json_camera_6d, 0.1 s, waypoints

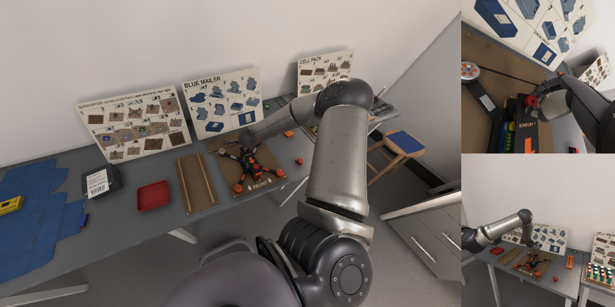R 73 -34 746, 0 57 82, 24 -80 56, 18, tips 12 21 104, 20 52 105, 5 51 105, -8 36 47. Base. Head -22 55. Camera 666, 0 -57 -82
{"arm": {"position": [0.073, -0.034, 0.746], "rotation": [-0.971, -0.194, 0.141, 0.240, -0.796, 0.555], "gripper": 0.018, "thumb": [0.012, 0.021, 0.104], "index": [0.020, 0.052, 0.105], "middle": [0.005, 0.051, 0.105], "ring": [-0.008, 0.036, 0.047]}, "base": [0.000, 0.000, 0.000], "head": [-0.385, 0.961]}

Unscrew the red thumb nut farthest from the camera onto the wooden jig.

{"arm": {"position": [0.071, -0.032, 0.744], "rotation": [-0.770, 0.523, -0.364, -0.638, -0.631, 0.442], "gripper": 0.004, "thumb": [0.013, 0.035, 0.100], "index": [0.019, 0.045, 0.103], "middle": [0.005, 0.046, 0.103], "ring": [-0.008, 0.035, 0.047]}, "base": [0.000, 0.001, 0.000], "head": [-0.381, 0.961]}
